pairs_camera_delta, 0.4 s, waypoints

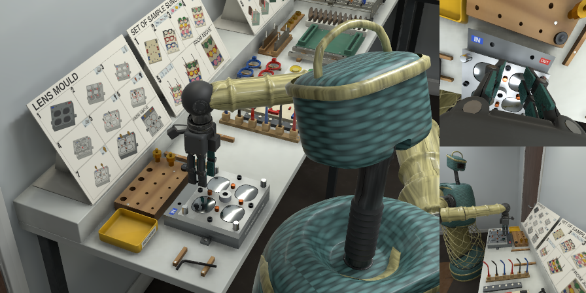R -48 72 1618, 1 81 58, 42 -53 74, 38. Base. Camera 1115, -1 -81 -59

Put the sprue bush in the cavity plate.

position x=-47 y=-52 z=+87 rotation rx=+0.4 ry=-0.1 rz=+0.1 | base forward=+0 left=+0 turn_left=+0.0
